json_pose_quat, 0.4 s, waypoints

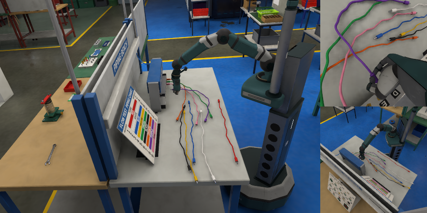R 614 312 54, 63 -23 -74, -61 45 -65, 2, tips 18 35 106, 18 58 107, 7 45 62. Base. Camera -484 1439 964, 62 -55 -55, -70 -71 -9
{"arm": {"position": [0.614, 0.312, 0.054], "rotation": [0.236, -0.452, 0.817, -0.270], "gripper": 0.002, "thumb": [0.018, 0.035, 0.106], "index": [0.018, 0.058, 0.107], "middle": [0.007, 0.045, 0.062]}, "base": [0.000, 0.000, 0.000]}

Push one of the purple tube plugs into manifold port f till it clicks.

{"arm": {"rotation": [0.236, -0.452, 0.817, -0.269], "gripper": 0.000, "thumb": [0.019, 0.043, 0.102], "index": [0.020, 0.050, 0.103]}}
